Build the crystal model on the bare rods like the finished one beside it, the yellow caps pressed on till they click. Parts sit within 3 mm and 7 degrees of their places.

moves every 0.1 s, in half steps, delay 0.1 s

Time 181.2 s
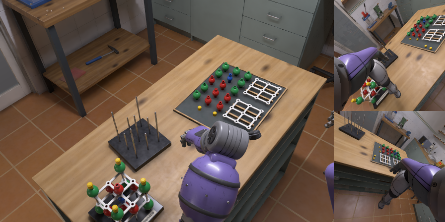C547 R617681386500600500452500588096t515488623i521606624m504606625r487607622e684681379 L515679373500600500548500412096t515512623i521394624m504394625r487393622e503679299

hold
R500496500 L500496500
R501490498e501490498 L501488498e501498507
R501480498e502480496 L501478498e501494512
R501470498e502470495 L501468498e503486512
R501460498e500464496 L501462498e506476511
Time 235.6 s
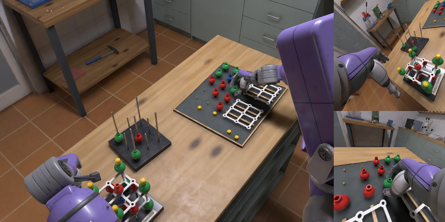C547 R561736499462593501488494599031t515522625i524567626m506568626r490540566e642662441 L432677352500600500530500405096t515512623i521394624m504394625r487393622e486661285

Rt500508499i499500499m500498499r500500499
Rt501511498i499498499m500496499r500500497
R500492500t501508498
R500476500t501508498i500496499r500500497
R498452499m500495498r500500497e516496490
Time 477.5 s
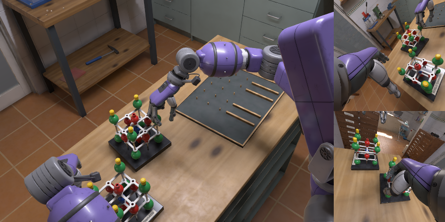C547 R486700426505597478404498471029t515525625i524569626m506569625r490540565e579663452 L432677352500600500530500405096t515512623i521394624m504394625r487393622e486661285

R503540499r500501502
R504538500
hold
hold
R503514499r500502503
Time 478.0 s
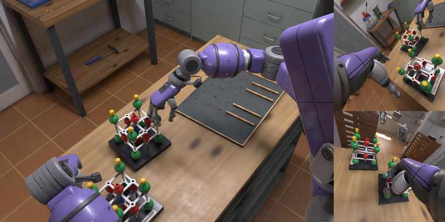C547 R486701427502598480404496471029t515525625i524569626m506569625r490539565e580664452 L432677352500600500530500405096t515512623i521394624m504394625r487393622e486661285

R503492499
R500484500
R498482499
R494484495497500496500r500499499
R486482493
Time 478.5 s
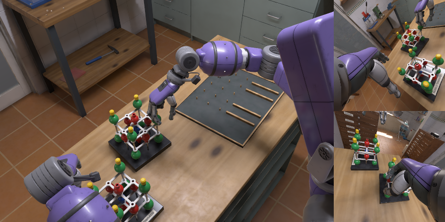C547 R486698426507597478404500471029t515525625i524569626m506569625r490541568e578663451 L432677352500600500530500405096t515512623i521394624m504394625r487393622e486661285

R473482496505500503500
R466486501514500507500
R473494514520500510500e487486498
R483504525522500511500
R494508530522500511500
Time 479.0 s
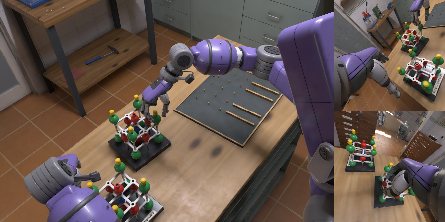C547 R479695428502599488404498471029t515525625i524569626m506569626r490540566e573660450 L432677352500600500530500405096t515512623i521394624m504394625r487393622e486661285

R497506530519500511500
R499506520512500508500
hold
hold
hold
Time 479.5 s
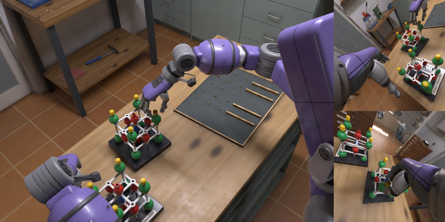C547 R478696433496600499405496470029t515525625i524569626m506569626r490540566e575660451 L432677352500600500530500405096t515512623i521394624m504394625r487393622e486661285

hold
Rt500504500i500495500m500497500
Rt500506500i500493500m500495500
Rt500506500i500493500m500494500
Rt500506500i500492500m500494500
Rt500505500i500493500m500494500
Rt500505500i500492500m500494500
